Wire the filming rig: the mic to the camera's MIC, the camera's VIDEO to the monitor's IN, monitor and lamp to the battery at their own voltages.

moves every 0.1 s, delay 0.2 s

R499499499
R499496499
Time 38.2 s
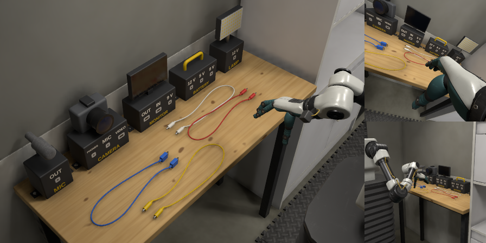C544 R566724475469595501437479575096t515488623i521606624m504606625r487607622l472604602e672710459

R499488499e502488502
R499480499e502480500
R498475499e502475500
R499479499e502477499
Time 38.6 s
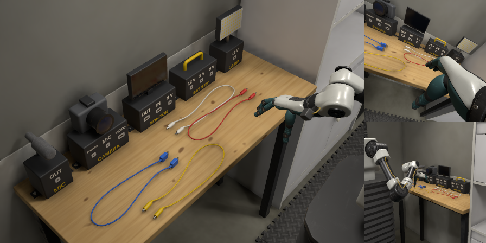C544 R566721475469595501437479575096t515488623i521606624m504606625r487607622l472604602e672709460

R499483499e503479498
R499491499e503486498
hold
hold
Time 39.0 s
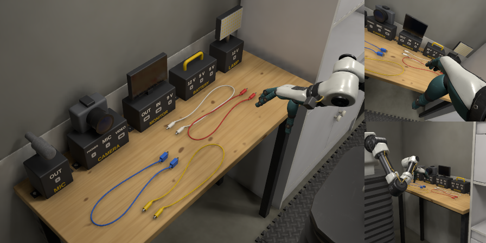C544 R566712475469595501437478575096t515488623i521606624m504606625r487607622l472604602e672699459

hold
hold
hold
Rm500497500
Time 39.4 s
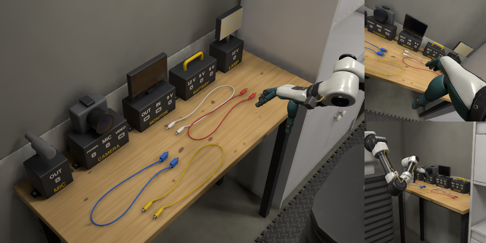C544 R566712475469595501437479575096t515488623i521606624m504606625r487607622l472604602e672699458

Ri498500500m500480498r500487501l500497502
Ri496500500m501453483r500460494l502476507
Ri495500500m502445459r502440468l506444494
Rm502462455r503450451l507440465
Ri498500500m501486468r503477455l504464454
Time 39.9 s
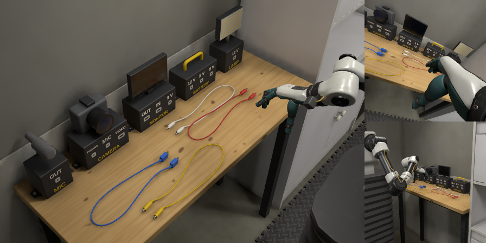C544 R566712475469595501437479575090t515488623i519606624m504581621r487589622l472597606e672699458

Rl501492468
Rl500501486
Rr500500497l501501494
B500500504
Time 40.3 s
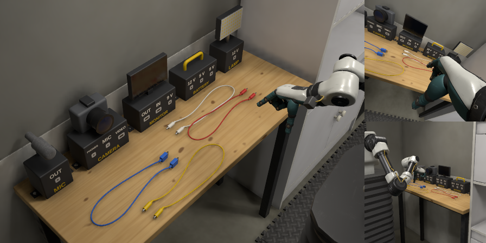C544 R566712475469595501437479575072t515488623i516605624m506544575r490540569l478538565e672699458

B500500512
B500500524
B500500535
B500500546
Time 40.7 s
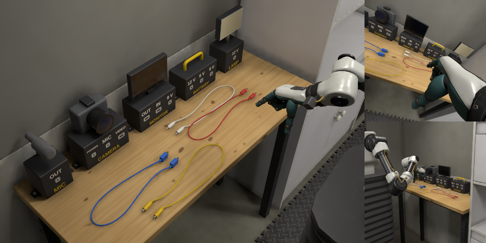C544 R564712474469595501436478574072t515488623i515606624m506544575r490540567l479539559e671699459

B500500554
B500500562
B500500568
B500500573
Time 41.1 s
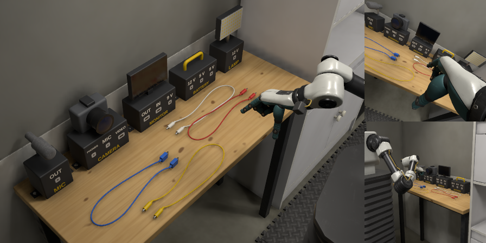C544 R552712467469595496427479565072t515488623i515606624m506544575r490540566l479539559e660699466

B500500577
B500500577
B500500577
B500500575
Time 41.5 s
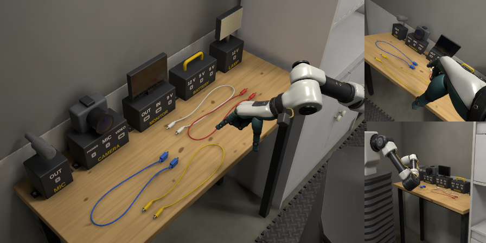C544 R535712452470595490415479547072t515488623i515606624m506544575r490540566l479539559e640699474

B500500571
B500500566
B500500558
B500500550
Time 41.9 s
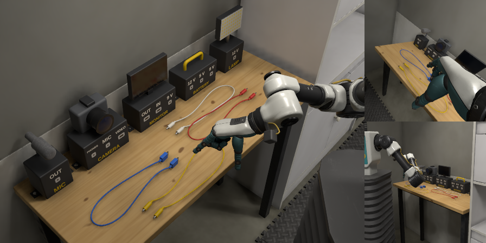C544 R521712433474595483406479526072t515488623i515606624m506544574r490540566l479539559e618699478

B500500539
B500500530
B500500519
hold
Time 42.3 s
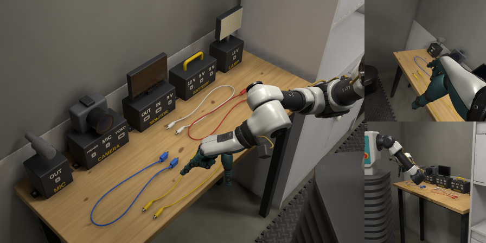C544 R514712418477595479403479512072t515488623i515606624m506544575r490540566l479539559e603699478

hold
hold
hold
hold
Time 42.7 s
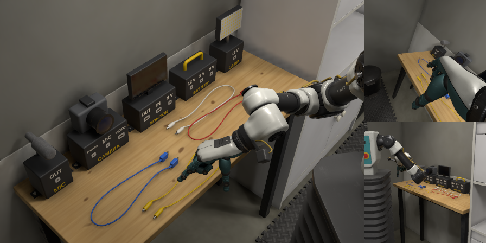C544 R513712415477595479403479508072t515488623i515606624m506544574r490540566l479539559e600699478

R498504503499503497500t500505501i500495501
R497510509497507495500t500512501i500489501
R496515514496511492500t500514501i500486501
R497518517495513491500t500512498i500486494
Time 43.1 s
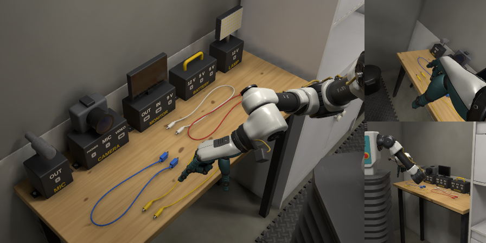C544 R512714416479595478402481512067t515491624i515602625m506544574r490540566l479539559e599698478

R496519520495514490500t500510492i500487486
R497519522495515490500t500513484i500488484
R497518521495516491500t501510485i501490489
R498518522496516491500t501511490i501490496
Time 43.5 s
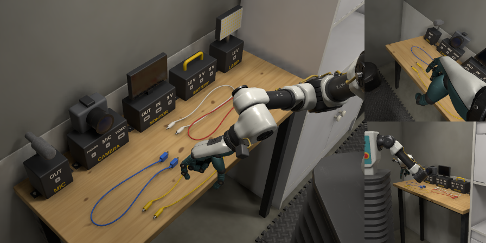C544 R511722424488596474405496532039t515508620i516581615m506544574r490540566l479539559e599696481

R498517523496517491500t501510496i501491499
R499515523497517492500t501506499
R500514523497517493500
R500514524497517493500
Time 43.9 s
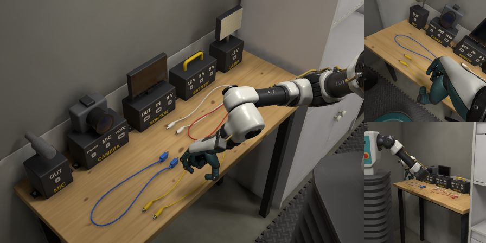C544 R511730434493595470416511554019t517522607i517569608m506544574r490540566l479539559e598693484

R501514525498517493500
R501512525499517493500
R502512525499518494500
R502511525499518495500t499498499i500497499r500500499
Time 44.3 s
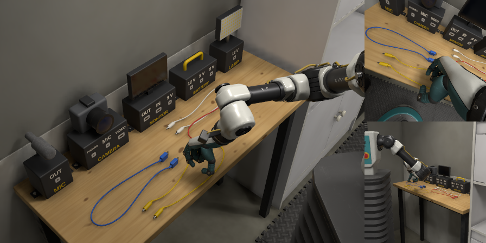C544 R511737445495594467434522572018t517523607i517568608m506544574r490540566l479539559e597691486

R503510526499518495500t500507497i502489495m501500498r500500498l500500498
R503509527499518495500t500501500i500500499m501500500r500501500l500500501
R504508527500519495500t500502500i499503501m500500501r500500501l500500501
R505508526501519495500t500500501
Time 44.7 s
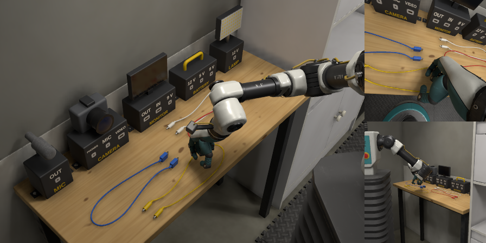C544 R512742457494594467458528586012t517526605i518562605m506544573r490540565l479539558e596688488

R505507526501518496500
R505506527501518497500
R507505527501519497500
R507504527502519497500
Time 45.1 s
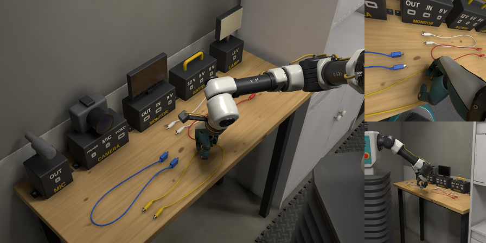C544 R514746469491595469485529594014t517527606i517567607m506544575r490540567l479539560e595685491

R507503527503518497500
R508502526503518497500
R509501526503519498500
R509500526503519498500
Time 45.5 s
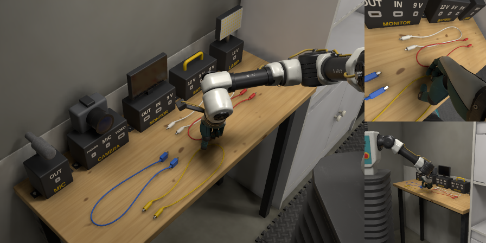C544 R517748481487596475513527595014t517527606i517567607m506544575r490540567l479539560e595682493

R509500526504518498500
R509499526504518499500
R511498526504518499500
R512497525505518499500
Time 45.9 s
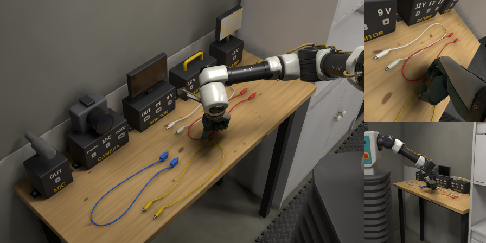C544 R521749493484597484540521589014t517527606i517567607m506544575r490540567l479539560e594679495

R512497525505518499500
R512496524505519499500
R512495524506518499500
R512494524506518499500
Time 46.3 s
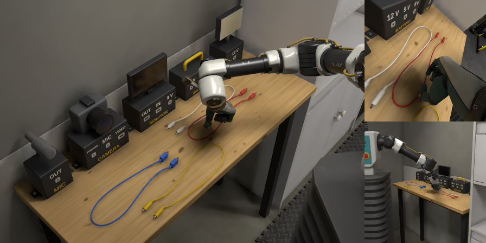C544 R526748505482598495563515576014t517527606i517567607m506544575r490540567l479539560e593676497

R513493523506518499500
R513492522507518499500
R514492522507518499500
R515492522507517500500
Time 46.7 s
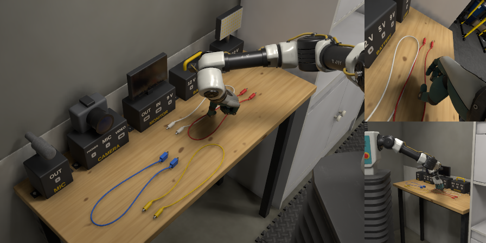C544 R531746516484598508582508557014t517527606i517567607m506544575r490540567l479539560e593673498

R515490521507517500500
R515489520508518499500
R515489519508518499500
R515489519508517500500
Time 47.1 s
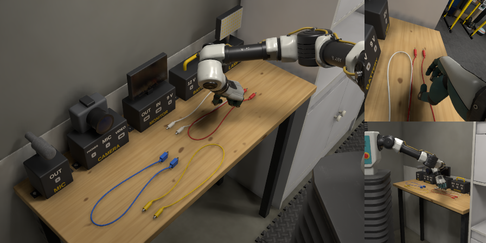C544 R537743527488597522594503534014t517527606i517567607m506544575r490540567l479539560e592669500

R516488518508517500500
R516487517508517499500
R516486516509517499500
R516488515509516500500
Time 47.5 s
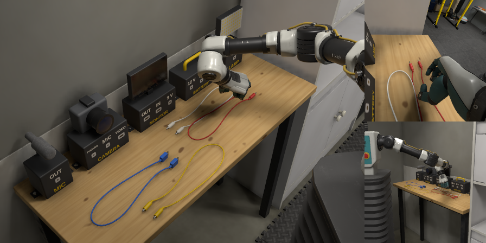C544 R544739536497593536600500509014t517527606i517567607m506544575r490540567l479539560e591666501

R514501514508514500500
R512515512506511500500
R507522507503506499500
R502521503502502499500
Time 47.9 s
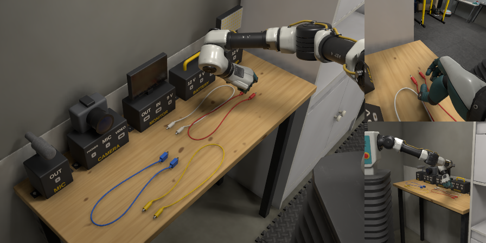C544 R551737543506588546599500486014t517527606i517567607m506544575r490540567l479539560e591665502

R500512499501500500500
R500503498
hold
R501498499
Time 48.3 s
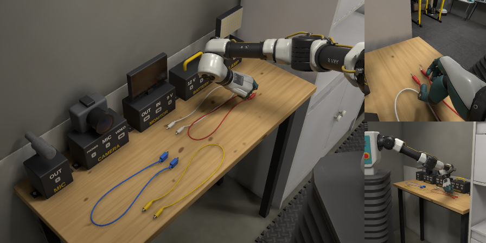C544 R552745545509587548598500483014t517527606i517567607m506544575r490540567l479539560e588672498

R501499500
R504504506
R507510512500501500500
R507513513
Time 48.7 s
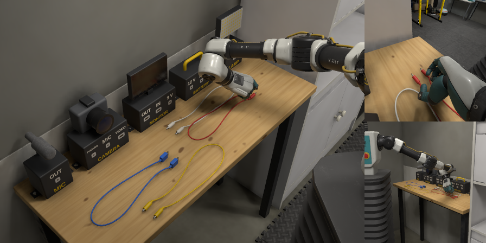C544 R552745545508587548599500483014t517527606i517567607m506544575r490540567l479539560e588672498

R505514511
R503512506
R501509501
R499506500
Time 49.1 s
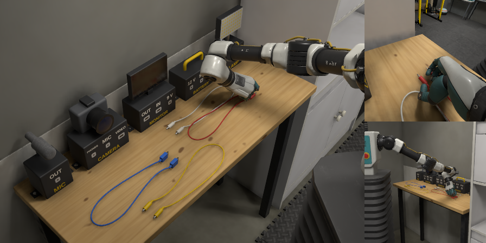C544 R555752551509588548598500482014t517527606i517567607m506544575r490540567l479539560e585675495

R497505500500500501500
R495506500
R494506500
R496505499r500501499
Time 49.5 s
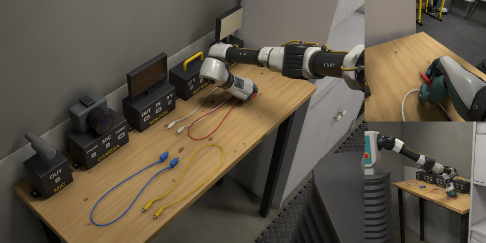C544 R554755552509588547598500482014t517527606i517567607m506544575r490540567l479539560e582677493

hold
Rt500498501r500500499
hold
Rt500503501i500495500
R499501498
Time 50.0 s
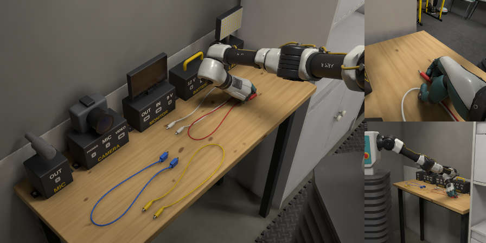C544 R553756552509588547598500482013t517527606i517567607m506543574r490541566l479539560e578677492

R499500498
R500499498t500503500i501495500
Ri501495500
Rt500503500i501495500
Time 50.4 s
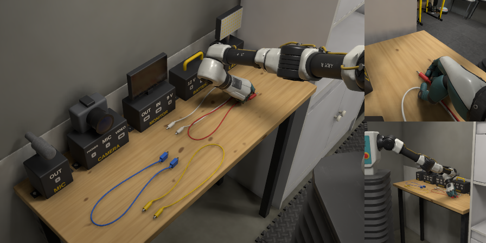C544 R552755552508588547598500482008t518530606i518563608m506543574r490541566l479539560e578677492

R501499498t499503500i500495500
Rt500501500i500499500
R501498498t500505497i501494497m500500499r500500499l500500499
Rt501511494i502489493m500500497r500500497l500500497
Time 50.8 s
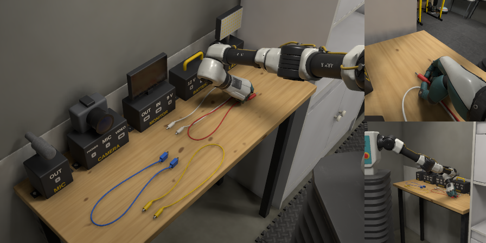C544 R552755552508588547598500482004t518532607i518558609m506543574r490540566l479539560e579677492

R501499498t501515492i503485491
Rm500500497r500500497l501500497
Rm500500497r500500497
Rt502513494m500500497l501501498
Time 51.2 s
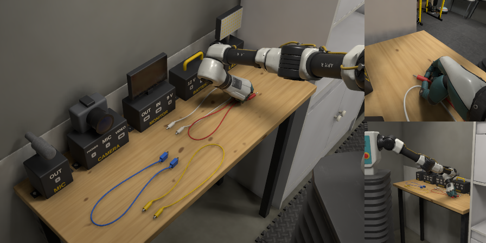C544 R552755552508588547598500482000t517535605i519556607m506543571r490540564l479539557e579677492

Rt502513494i503486492m500500497r500500497l500500498
Rt502514494m500500497l500500498
hold
Rt502514493i503485491m500500497r500501497l500501498
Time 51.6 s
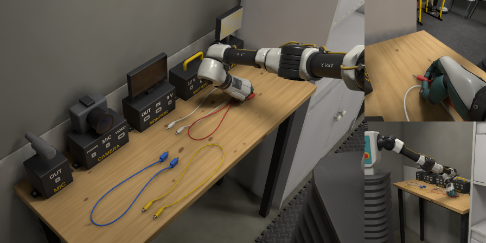C544 R552755552508588547598500482000t517535605i519556608m506543567r490540561l479540554e579677492

R501497499
R501489499
R501477499m500501498r500501498l500501498
R501463499t502509496i502490494
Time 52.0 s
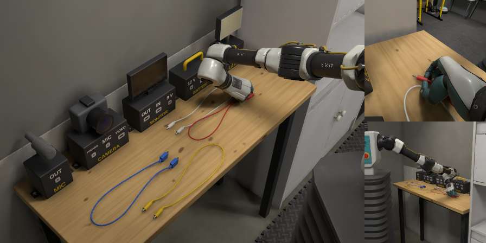C544 R553755552508588547598500482000t517535605i519556608m506543564r490541558l478541552e579677492

R499455496t501507498i501492496m500501499l500501499
R492455488499497502500t501509496i500490494m500501500r499501499
R483462478497494505500t502510495i500489493
R475476469496492507500t503512494i503488493
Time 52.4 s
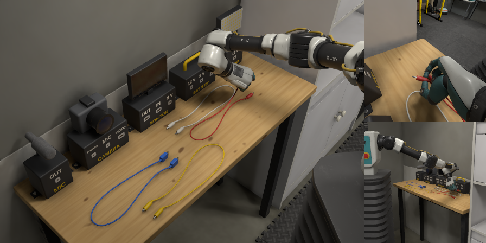C544 R552740551507588547599501483000t517535606i520556609m506544563r490542556l478542551e586670498

R469490464495491509500t503514493i503486492r500501500
R466499461494490510500t502515492i503485490
R465500461494489510500i503486491
R467500462495489510500t502510495i502490494
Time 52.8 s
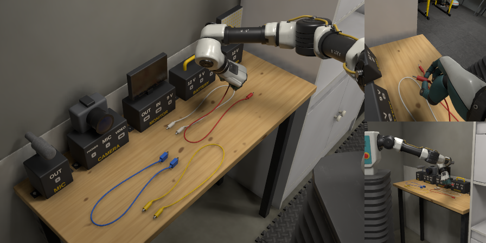C544 R540732538492590542599512495000t517535606i519556608m506545563r490543556l478542551e590662503

R467500462495489510500t502507497i501492496
R467501462495490510500
R466500462495489510500
R466500462495489509500
